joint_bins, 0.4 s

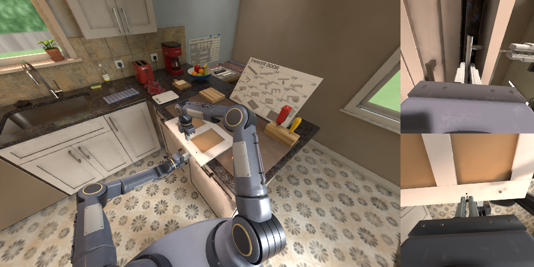R joints 2 56 23 62 -40 74 99, 610 -141 994, -1 0 -100, -95 -31 1, 7. L joints 22 97 44 76 61 32 -73, 563 -148 894, 29 -96 1, 0 1 100, 11. Torso joints 580. Base. Head -19 45. Camera 52 -27 1596, 67 -24 -71, -33 -94 0

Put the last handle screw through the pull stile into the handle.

130 133 129 127 125 125 129 0 128 128 128 128 128 128 128 0 128 128 128 128 128 128
